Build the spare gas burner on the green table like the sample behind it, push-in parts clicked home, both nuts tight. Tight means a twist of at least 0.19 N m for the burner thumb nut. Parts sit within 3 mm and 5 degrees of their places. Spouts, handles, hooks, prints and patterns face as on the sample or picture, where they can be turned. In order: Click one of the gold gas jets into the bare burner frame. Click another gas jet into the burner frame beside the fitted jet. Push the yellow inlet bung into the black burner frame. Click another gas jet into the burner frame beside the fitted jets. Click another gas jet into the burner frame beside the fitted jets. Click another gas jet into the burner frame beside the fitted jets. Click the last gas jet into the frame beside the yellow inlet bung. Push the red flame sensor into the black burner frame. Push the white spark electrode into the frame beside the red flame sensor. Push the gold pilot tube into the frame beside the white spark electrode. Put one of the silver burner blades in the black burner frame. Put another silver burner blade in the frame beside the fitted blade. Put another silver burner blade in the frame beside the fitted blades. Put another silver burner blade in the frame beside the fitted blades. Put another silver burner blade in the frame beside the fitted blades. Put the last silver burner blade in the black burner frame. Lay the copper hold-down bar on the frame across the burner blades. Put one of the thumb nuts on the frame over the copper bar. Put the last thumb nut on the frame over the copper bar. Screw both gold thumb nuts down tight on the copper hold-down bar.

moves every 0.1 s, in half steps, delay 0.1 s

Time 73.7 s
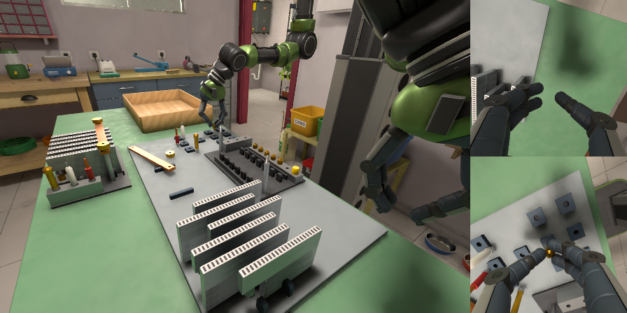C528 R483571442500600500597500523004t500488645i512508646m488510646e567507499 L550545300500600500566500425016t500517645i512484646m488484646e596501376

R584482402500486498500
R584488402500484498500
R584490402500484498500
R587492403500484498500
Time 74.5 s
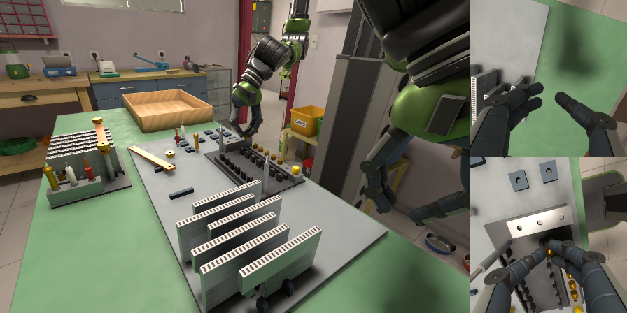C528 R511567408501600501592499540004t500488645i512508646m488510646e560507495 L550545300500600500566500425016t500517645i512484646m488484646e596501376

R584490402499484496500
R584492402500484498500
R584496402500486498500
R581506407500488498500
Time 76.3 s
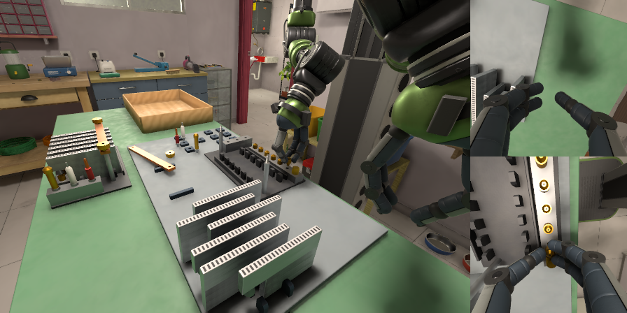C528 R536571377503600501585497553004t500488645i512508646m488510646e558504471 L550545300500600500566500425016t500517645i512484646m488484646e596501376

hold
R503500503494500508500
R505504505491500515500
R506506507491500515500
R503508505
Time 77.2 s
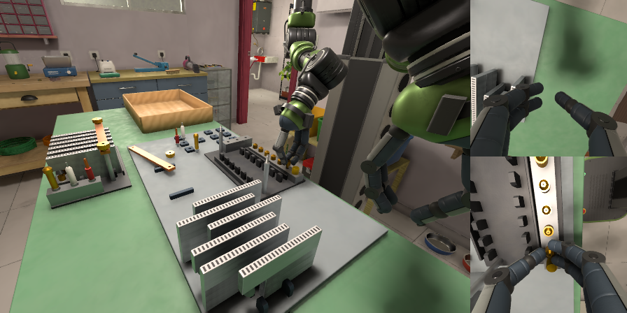C528 R536573377496600497585505553004t500488645i512508646m488510646e559505474 L550545300500600500566500425016t500517645i512484646m488484646e596501376

hold
hold
hold
hold
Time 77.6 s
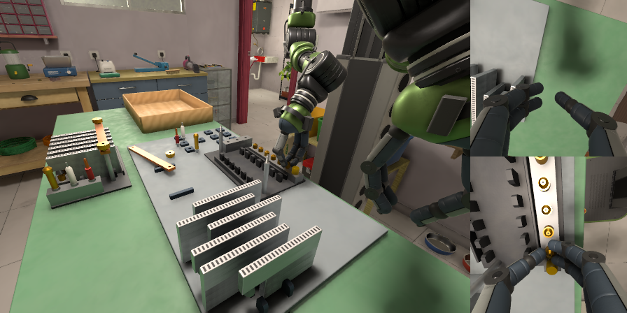C528 R536574377496600497585505553004t500488645i512508646m488510646e559505474 L550545300500600500566500425016t500517645i512484646m488484646e596501376

R500502502t500503499i500497499m500496499
R500504502t500501500i500499500m500499500
R500504502t500499500i500502500m500502500
R501500504t500497500i500503500m500503500
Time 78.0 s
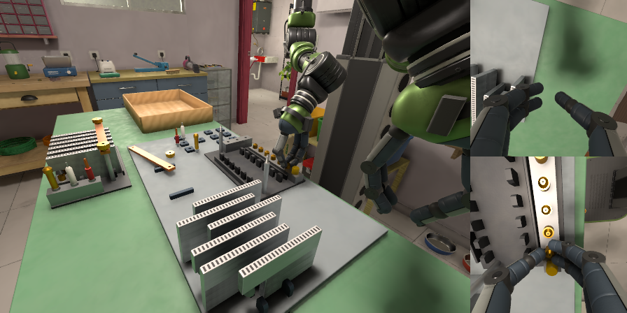C528 R536575377496600497585505553006t500487645i512508647m488511647e559505473 L550545300500600500566500425016t500517645i512484646m488484646e596501376

R503492505500500498500t500496500i500504500m500504500
R506486507501500498500t500492500i500511500m500508500
R513480511501500496500t500494500
R518478514503500495500i500507500
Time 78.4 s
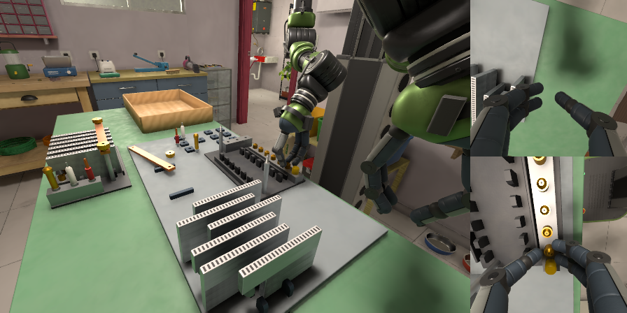C528 R537573378497600498585504553018t500481645i512515647m488517647e559505474 L550545300500600500566500425016t500517645i512484646m488484646e596501376

R522482515503500495500
R522486515503500495500
R518496512
R511504510501500498500
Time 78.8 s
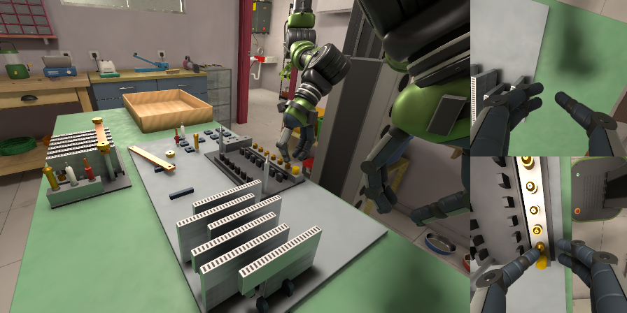C528 R540571380499600499585501553024t500479645i512520647m488520647e559505475 L550545300500600500566500425016t500517645i512484646m488484646e596501376

R504512507
R502518508
R501524510
R502528514
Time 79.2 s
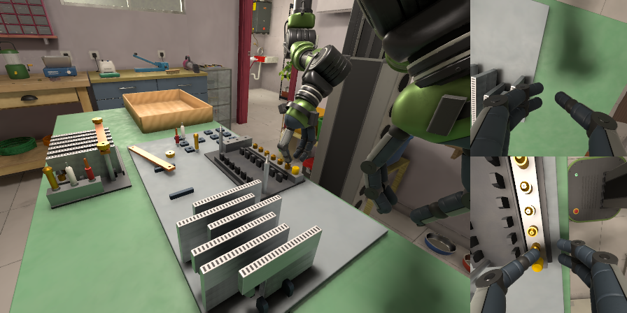C528 R541572380500600499585501553023t500479645i512520647m488520647e559505476 L550545300500600500566500425016t500517645i512484646m488484646e596501376

R502528514t500499502
R502526514t500498502
R502514510
R503504505t500498503
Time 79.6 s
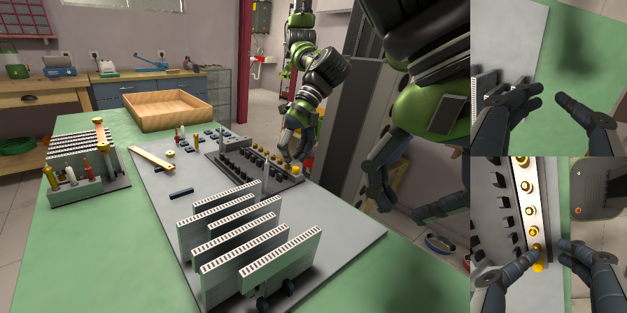C528 R541572380498600497585503553023t500480644i512520647m488520647e559505477 L550545300500600500566500425016t500517645i512484646m488484646e596501376

R503502505t500498503
R501502504t500498503
hold
Rt500497501
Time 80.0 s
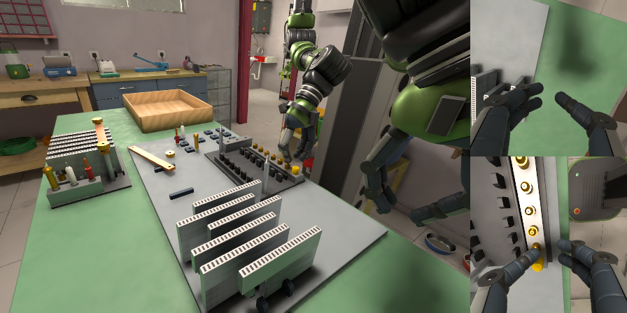C528 R541572380499600499585501553023t500480646i512520647m488520647e559506476 L550545300500600500566500425016t500517645i512484646m488484646e596501376

hold
hold
R501500504t500496501i500502500m500502500
R500492502t500495501
R495466503t500495500m500501500
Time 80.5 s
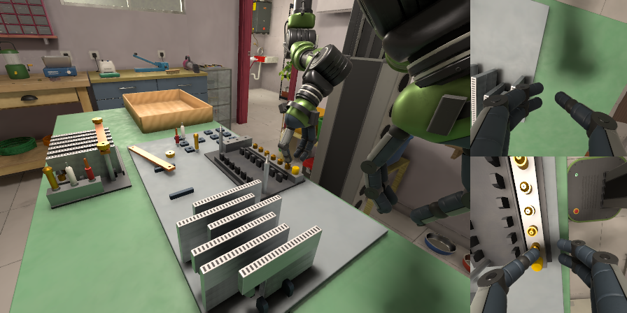C528 R541571381500600499585501553025t500478646i512521647m488521647e559505476 L550545300500600500566500425016t500517645i512484646m488484646e596501376

R485440508
R462420520500502500500t500501499
R434420533500506500500t500503499
R408434544500508500500
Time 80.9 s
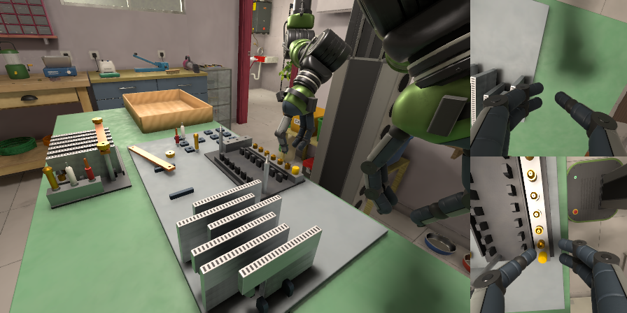C528 R536560383500600499585500552029t500475646i512522647m488522647e559506479 L550545300500600500566500425016t500517645i512484646m488484646e596501376

R391454551500510500500
R381472553500512500500
R378482554500514500500
R378488556500516502500
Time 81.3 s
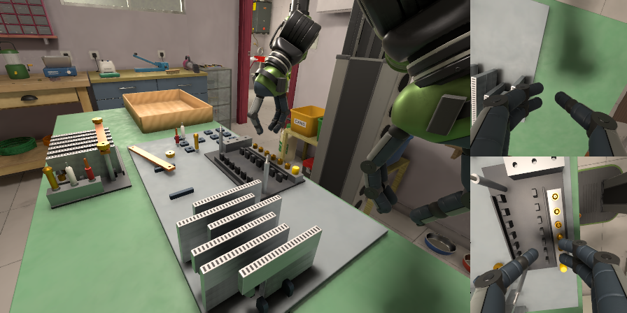C528 R520554390501600499588500547028t500477646i512522647m488522647e557506482 L550545300500600500566500425016t500517645i512484646m488484646e596501376

R379490558500516502500
R379490558500516502500
R378490556500516502500
R378488556500516502500
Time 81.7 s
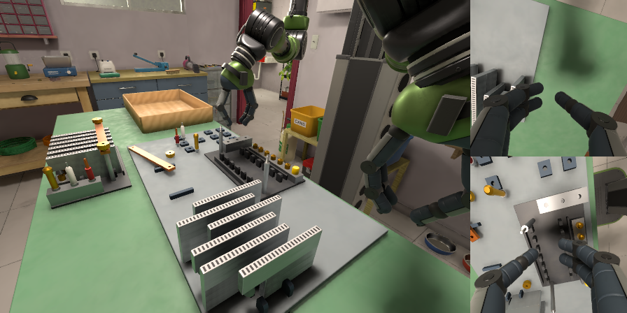C528 R499553400501600499592500539028t500477646i512522647m488522647e555506483 L550545300500600500566500425016t500517645i512484646m488484646e596501376

R378490556500516502500
R378488556500516502500
R378490554500514500500
R378494556500514500500
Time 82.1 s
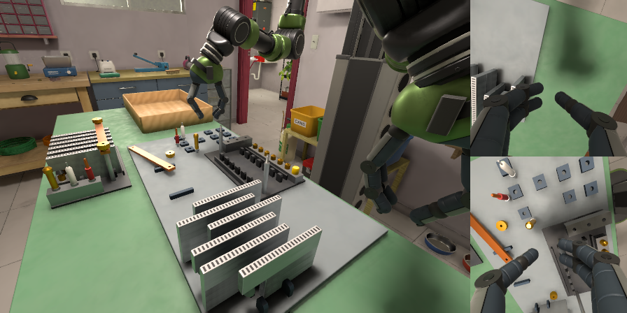C528 R478551409500600500595500530028t500477646i512522647m488522647e550506482 L550545300500600500566500425016t500517645i512484646m488484646e596501376

R380502555500512502500
R386524554500512502500
R397546549500510502500
R426566535
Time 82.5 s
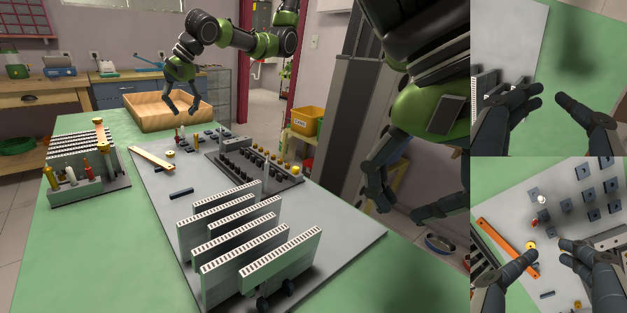C528 R458553418501600500597499523028t500477646i512522647m488522647e542504478 L550545300500600500566500425016t500517645i512484646m488484646e596501376

R456572522
R484554510
hold
hold
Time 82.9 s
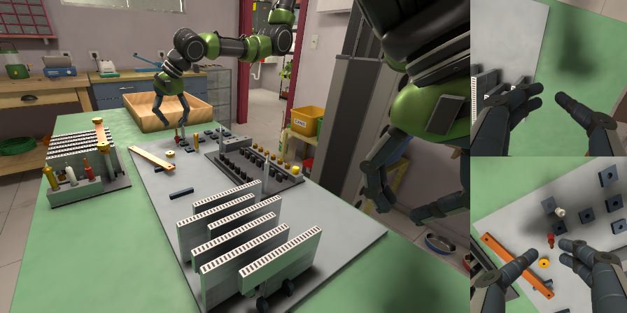C528 R450564422501600500598499521028t500477646i512522647m488522647e537503477 L550545300500600500566500425016t500517645i512484646m488484646e596501377

R502500501
hold
hold
R502516500
R502532500
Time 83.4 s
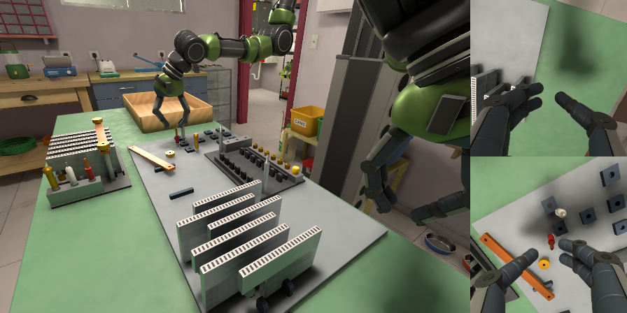C528 R450564422500600500598500521028t500477646i512522647m488522647e537503477 L550545300500600500566500425016t500517645i512484646m488484646e596501377

R502552501
R502558501
R502558501
R502552501
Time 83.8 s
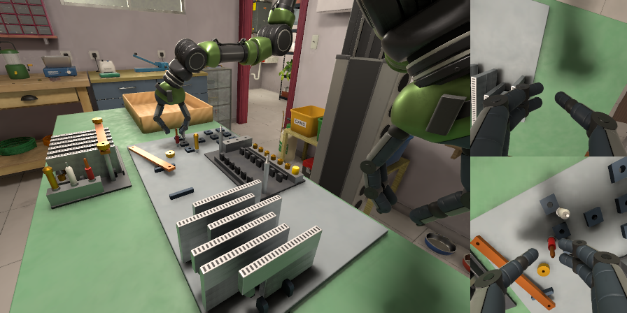C528 R450572421500600500598500521028t500477646i512522647m488522647e536502476 L550545300500600500566500425016t500517645i512484646m488484646e596501377

R502538501
R501522504
R500508502
R500502502
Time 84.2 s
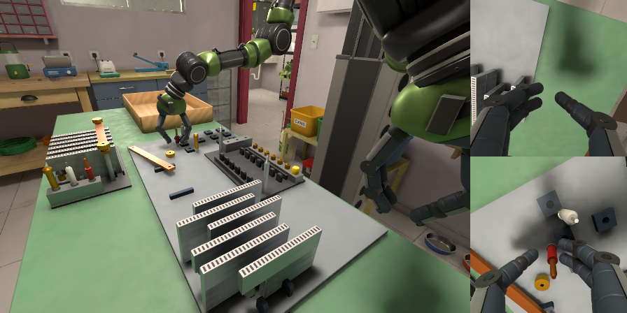C528 R451579422500600500598500521028t500477646i512522647m488522647e535502476 L550545300500600500566500425016t500517645i512484646m488484646e596501377

hold
hold
Rt500505500i500494500m500495500
hold
Rt500505500m500494500
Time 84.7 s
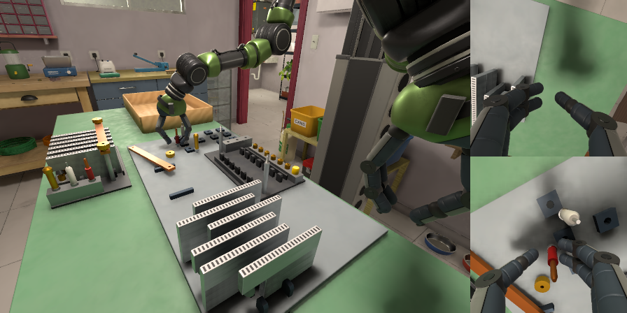C528 R450579421500600500598500521026t500478646i512521647m488521647e535502476 L550545300500600500566500425016t500517645i512484646m488484646e596501377

Rt500505500i500494500m500494500
Rt500505500i500494500m500494500
Rt500505500i500494500m500494500
Rt500505500i500494500m500494500
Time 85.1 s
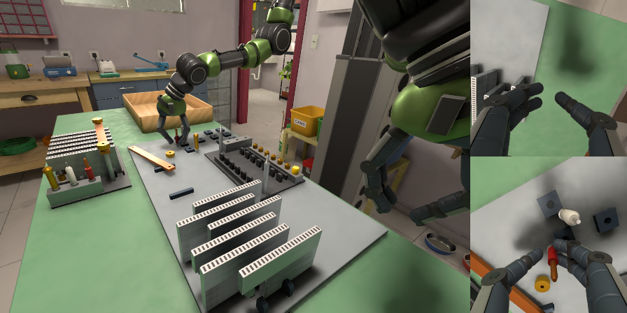C528 R450579421500600500598500521012t500485646i512514647m488514647e535502476 L550545300500600500566500425016t500517645i512484646m488484646e596501377

Rt500505500i500494500m500494500
Rt500505500i500494500m500494500
Rt500502499i500498499m500498499
Rt500505497i500496497m500497497
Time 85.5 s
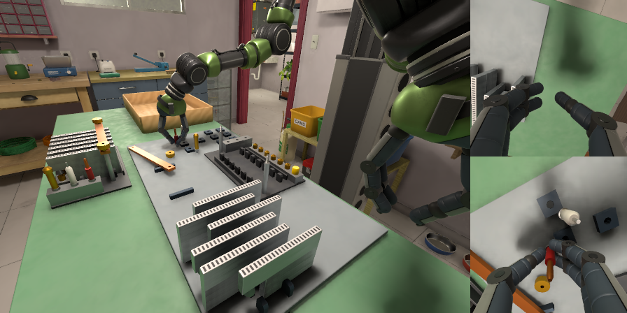C528 R450579421500600500598500521002t500489646i512508648m488508648e535502476 L550545300500600500566500425016t500517645i512484646m488484646e596501377

Rt500508496i500494496m500495497
R504486501t500507497
R510464499
R532446496m500495498
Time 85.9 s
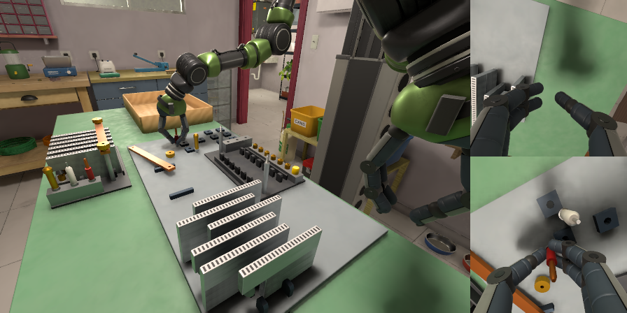C528 R451579421500600500598500521001t500490645i512508646m488508646e535502476 L550545300500600500566500425016t500517645i512484646m488484646e596501377

R562440492501502498500
R592446487501502496500
R607454483501500496500
R615464481500500494500
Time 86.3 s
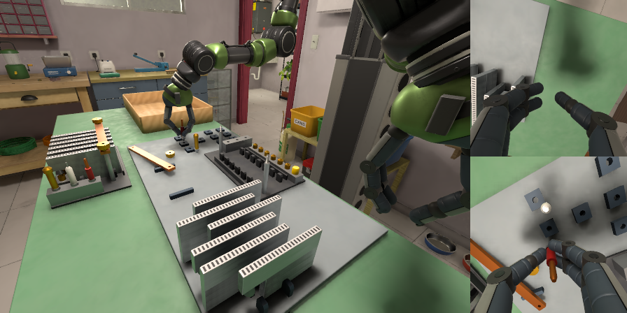C528 R459570420501600500598499520001t500490645i512508646m488508646e542504479 L550545300500600500566500425016t500517645i512484646m488484646e596501377

R617470480502500493500
R617478480502500493500
R619484480502500493500
R607500483500500494500
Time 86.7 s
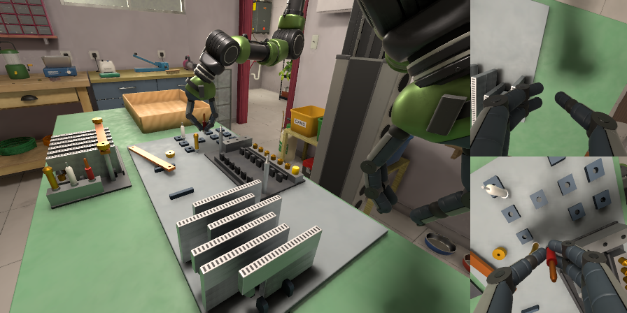C528 R478564416504600501598496521001t500490645i512508646m488508646e551506484 L550545300500600500566500425016t500517645i512484646m488484646e596501376

R583518487
R554526492
R528520497
R510508499500500498500
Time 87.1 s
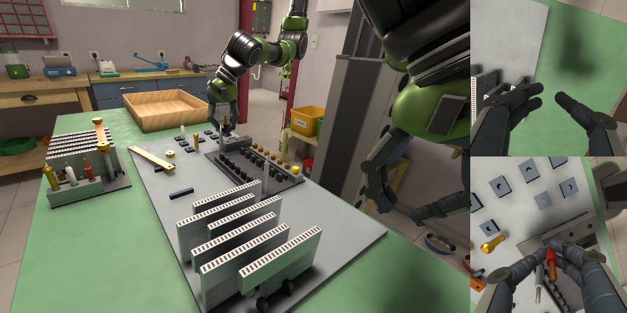C528 R493566413506600501598494521001t500490645i512508646m488508646e556507488 L550545300500600500566500425016t500517645i512484646m488484646e596501376

R502502501
hold
hold
R501504504499500502500
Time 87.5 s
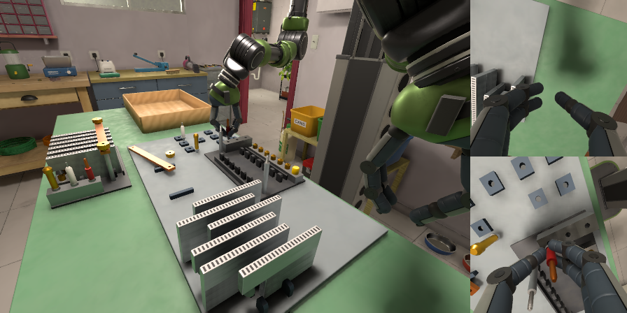C528 R495567413507600501598493520001t500490645i512508646m488508646e556507488 L550545300500600500566500425016t500517645i512484646m488484646e596501376

R503508503496500507500
R503512503
R503512503
R500510502
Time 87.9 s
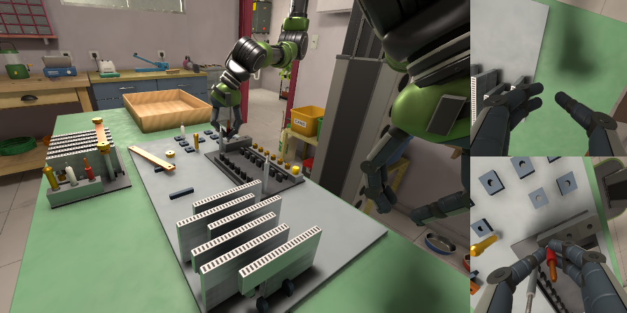C528 R495569413504600500598496521001t500490645i512508646m488508646e557507489 L550545300500600500566500425016t500517645i512484646m488484646e596501376

R500510502
hold
hold
R500500502
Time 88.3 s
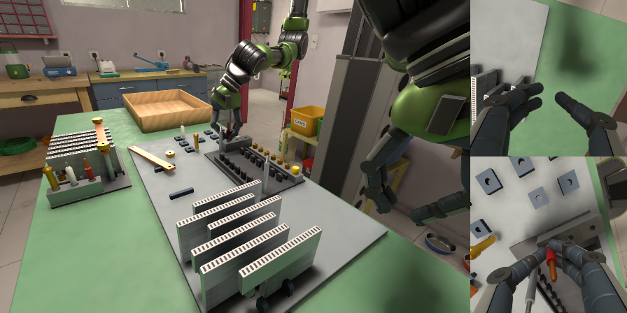C528 R495571413504600500598497521001t500490645i512508646m488508646e557507489 L550545300500600500566500425016t500517645i512484646m488484646e596501376

hold
hold
R500506502t500510496i500491496m500492497
R501512504t500511495i500489496m500491497
R501516504m500491496
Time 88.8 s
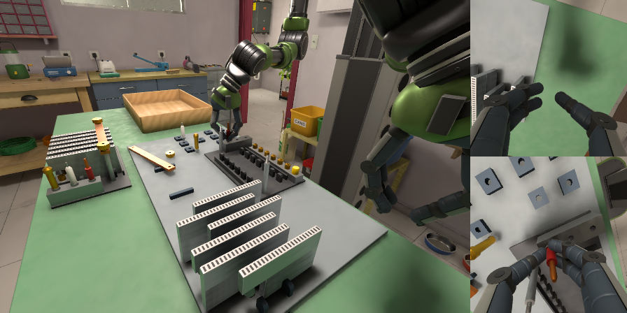C528 R495571413504600500598497521000t500490645i512508646m488507646e557507489 L550545300500600500566500425016t500517645i512484646m488484646e596501376

R501518506t500511495i500489495
R504522507
R502524508
R502524508
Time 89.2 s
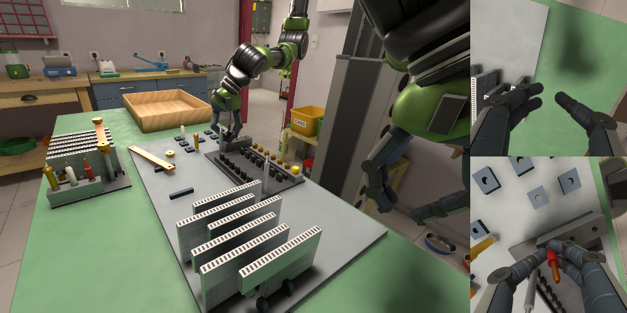C528 R495572413503600499598497521000t500492644i512508646m488507646e557507489 L551545300500600500566500425016t500517645i512484646m488484646e596501376

R502520508
R501510506
R501500504
R500498502
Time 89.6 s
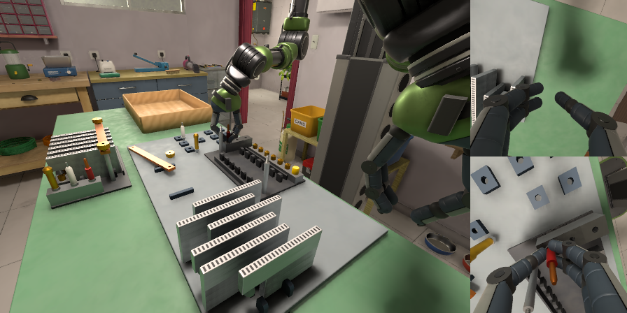C528 R495572413504600499598497521000t500491644i512508646m488507646e557507489 L550545300500600500566500425016t500517645i512484646m488484646e596501376

hold
hold
hold
Rt500508496i500490496
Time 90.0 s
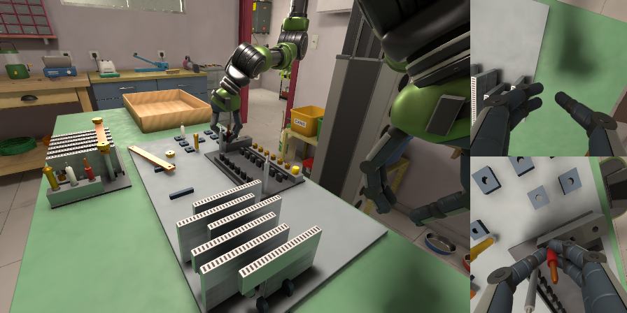C528 R495572413504600500598496521000t500491644i512509646m488508646e557507489 L550545300500600500566500425016t500517645i512484646m488484646e596501376

Rt500506497i500492497m500493497
hold
Rt500505498i500494498m500495498
Rt500502499i500498499m500498499
R501498504t500499500i500501500m500501500
Rt500498500i500503500m500503500
R500492502t500497500i500504500m500504500
R500472502t500496500i500505500m500505500
R500444502t500489500i500512500m500513500
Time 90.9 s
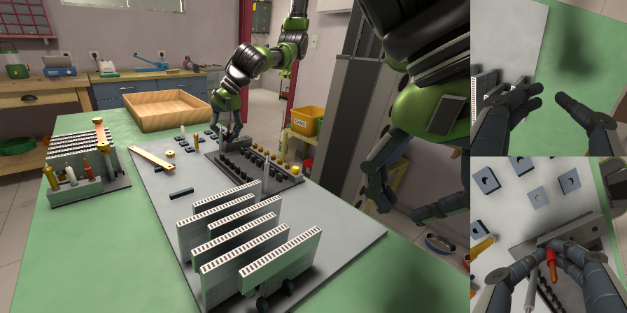C528 R495572413504600500598497521005t500488644i512511646m488510646e557507489 L550545300500600500566500425016t500517645i512484646m488484646e596501376

R493414506t500491501i500510500m500512500
R483400513500502500500t500493501m500508500
R453418526500504502500
R424452540500508502500
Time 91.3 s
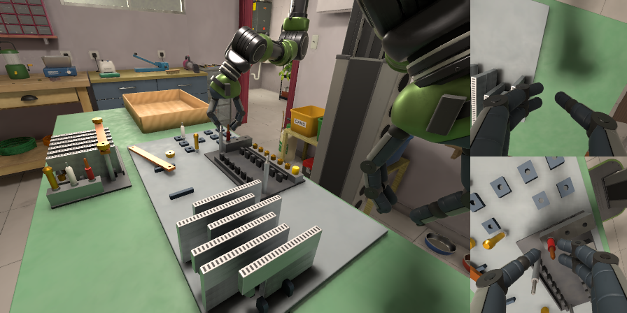C528 R494560414503600499598497520025t500479645i512521646m488521646e557507490 L550545300500600500566500425016t500517645i512484646m488484646e596501376

R400486552500512502500t500499500
R391504557500514502500
R389512557501516504500
R389514559501516504500
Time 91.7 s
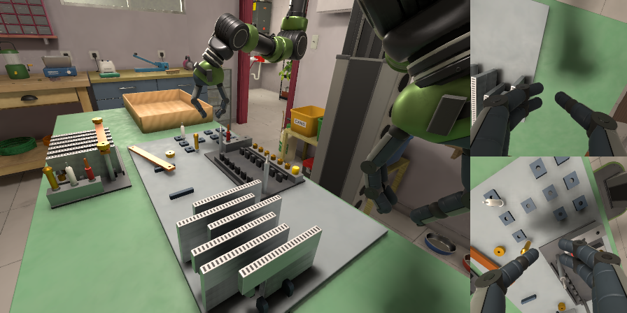C528 R477555422503600499599497514027t500477645i512522646m488522646e552507487 L550545300500600500566500425016t500517645i512484646m488484646e596501376

R389518559501514504500
R395522556501512504500
R415534547501510504500
R441542534
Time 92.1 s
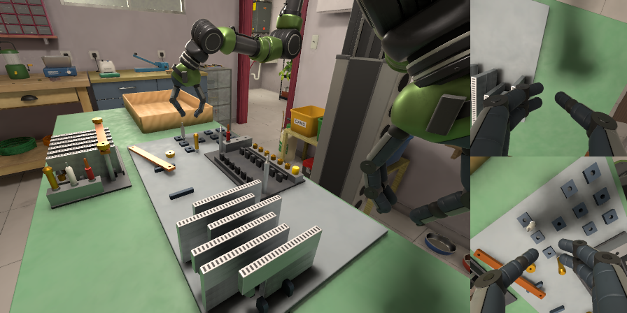C528 R460558431501600500600499506027t500477645i512522646m488522646e546506484 L550545300500600500566500425016t500517645i512484646m488484646e596501376

R470536518
hold
R499504502
hold
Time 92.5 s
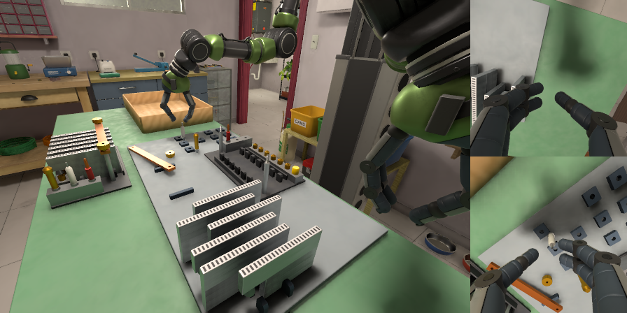C528 R452564435501600500600499504027t500477645i512522646m488522646e543505483 L550545300500600500566500425016t500517645i512484646m488484646e596501377

hold
hold
R502516501
R504532501
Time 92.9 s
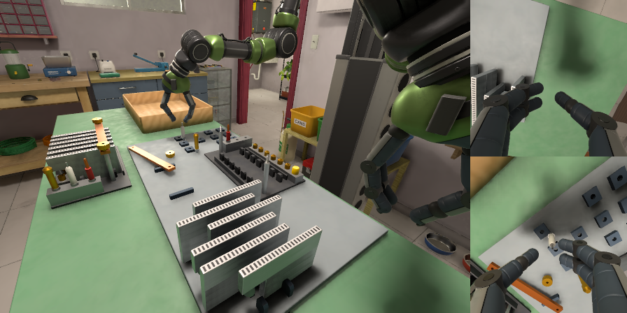C528 R452564435500600500600500504027t500477645i512522646m488522646e543505483 L550545300500600500566500425016t500517645i512484646m488484646e596501377

R504552501
R502558501
R502558501
R500550502
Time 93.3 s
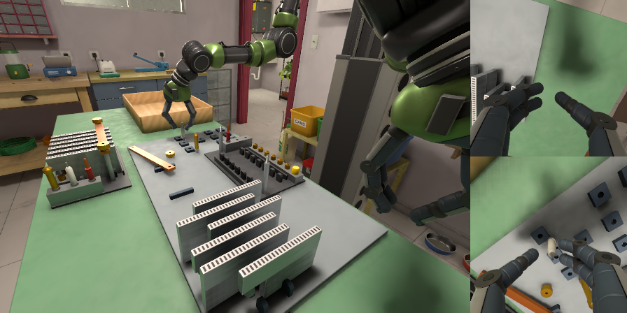C528 R453573435500600500600500504027t500477645i512522646m488522646e542505483 L550545300500600500566500425016t500517645i512484646m488484646e596501377

R500536502
R500522502
hold
hold
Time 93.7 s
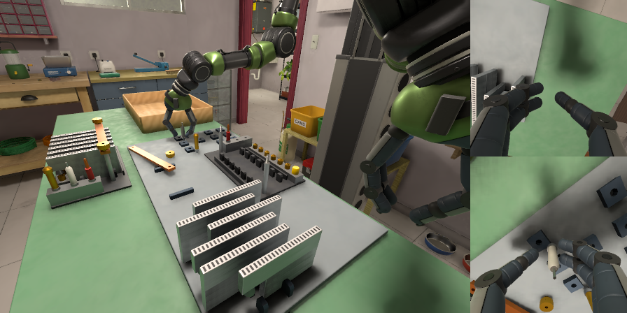C528 R453579435500600500600500504027t500477645i512522646m488522646e541505482 L550545300500600500566500425016t500517645i512484646m488484646e596501377

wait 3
Rt500505500i500495500m500496500
hold
hold
Rt500505500i500495500m500496500
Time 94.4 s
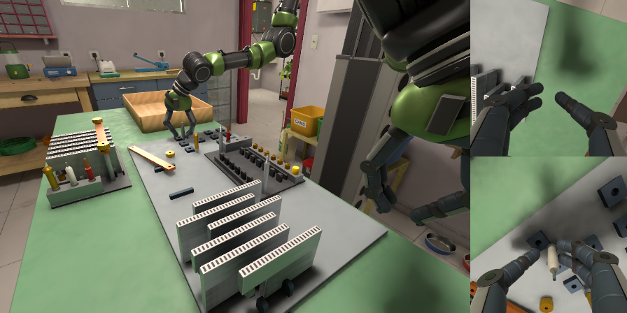C528 R453579435500600500600500504022t500481645i512519646m488519646e541504482 L550545300500600500566500425016t500517645i512484646m488484646e596501377

Rt500505500i500495500m500496500
Rt500505500m500496500
Rt500505500i500495500m500496500
Rt500505500i500495500m500496500
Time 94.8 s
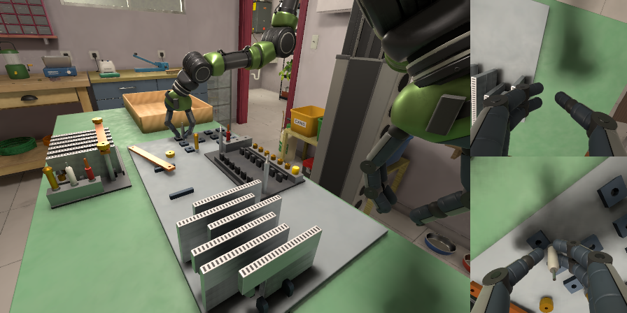C528 R453579435500600500600500504010t500487645i512513646m488515646e541505482 L550545300500600500566500425016t500517645i512484646m488484646e596501377

Rt500505500i500495500m500496500
Rt500505500i500495500m500496500
Rt500499500i500495500m500496500
Rt500502499i500499499m500499499
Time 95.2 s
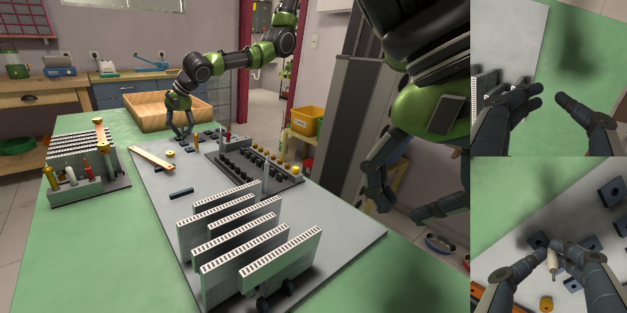C528 R453579435500600500600500504003t500491646i512510647m488512647e541504482 L550545300500600500566500425016t500517645i512484646m488484646e596501377

Rt500505497i500497498m500497498
Rt500510496i500496497m500496498
R508490500i500495498
R523470494500502500500t500507497i500495498m500495498
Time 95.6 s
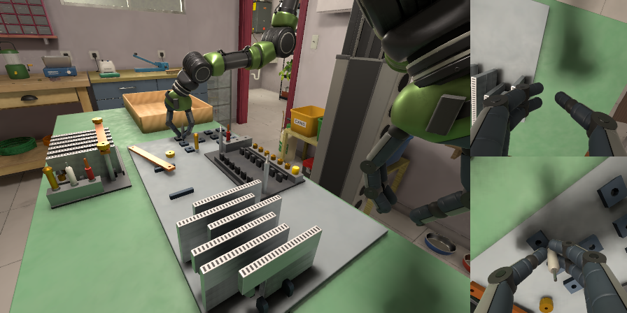C528 R453579435500600500600500504001t500491645i512508646m488511646e541505482 L550545300500600500566500425016t500517645i512484646m488484646e596501376

R550456485500504500500m500494498
R580452475500508498500
R604456469499510496500
R617460464500512494500
